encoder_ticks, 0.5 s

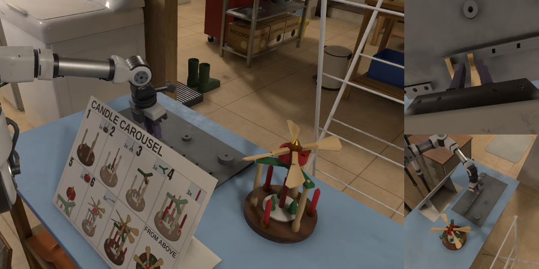R joints -76 95 102 97 91 66 -23, 751 257 73, 21 0 -98, 3 -100 0, 28. Torso joints 676. Base. Camera 199 -473 685, 60 57 -56, 71 -70 5
1182,3124,3211,3146,3088,2797,1792,28,676,0,0,2048

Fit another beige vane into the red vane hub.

1187,3109,3228,3140,3106,2781,1792,28,676,0,0,2048
